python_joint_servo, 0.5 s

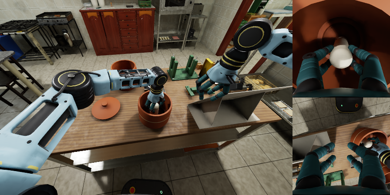R joints 114 59 -97 108 109 -94 -40, 442 -229 299, 0 10 -99, 1 99 10, 29, tips 19 -23 131, 19 23 131, -19 23 131, -19 -22 131. L joints 90 3 -104 66 96 -78 -163, 510 -29 109, -1 0 -100, 70 -71 -1, 32, tips 19 24 130, 19 -25 131, -19 -25 131, -19 24 131. Torso joints 733. Base. Camera 133 2 611, 67 3 -74, 5 -100 0
right.servo_j([1.991, 1.038, -1.699, 1.884, 1.911, -1.646, -0.698])
right.gripper.move(0.029)
right.move_thumb(0.019, -0.023, 0.131)
right.move_index(0.019, 0.023, 0.131)
right.move_middle(-0.019, 0.023, 0.131)
right.move_ring(-0.019, -0.022, 0.131)
left.servo_j([1.572, 0.049, -1.812, 1.150, 1.673, -1.354, -2.846])
left.gripper.move(0.032)
left.move_thumb(0.019, 0.024, 0.130)
left.move_index(0.019, -0.025, 0.131)
left.move_middle(-0.019, -0.025, 0.131)
left.move_ring(-0.019, 0.024, 0.131)
torso.move(0.733)
base.move(0.000, 0.000, 0.000)

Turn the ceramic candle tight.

right.servo_j([1.992, 1.036, -1.698, 1.882, 1.912, -1.648, -0.698])
right.gripper.move(0.030)
right.move_ring(-0.019, -0.023, 0.131)
left.servo_j([1.596, 0.047, -1.842, 1.157, 1.705, -1.335, -2.311])
left.gripper.move(0.049)
left.move_thumb(0.019, 0.032, 0.131)
left.move_index(0.019, -0.033, 0.131)
left.move_middle(-0.019, -0.033, 0.131)
left.move_ring(-0.019, 0.033, 0.131)
torso.move(0.732)
